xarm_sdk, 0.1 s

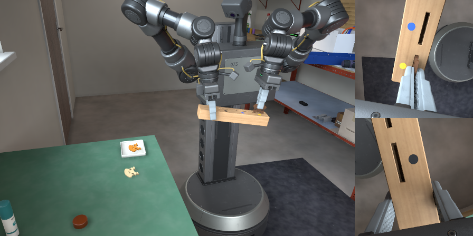R 400 -308 142, 3 14 -99, 97 -22 0, 50. L 431 -137 170, -2 -12 -99, -98 22 -1, 3. Camera 1206 -671 518, -87 26 -41, 27 96 2
right.set_servo_cartesian([399.5, -307.6, 142.0, 179.8, -8.1, 77.2])
right.set_gripper_position(386)
left.set_servo_cartesian([430.9, -137.1, 169.8, -179.7, -7.2, -102.6])
left.set_gripper_position(21)

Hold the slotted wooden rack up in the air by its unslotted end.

right.set_servo_cartesian([399.6, -307.3, 143.0, 179.8, -8.5, 77.2])
right.set_gripper_position(309)
left.set_servo_cartesian([430.4, -137.5, 167.9, -179.7, -7.1, -102.6])
left.set_gripper_position(0)
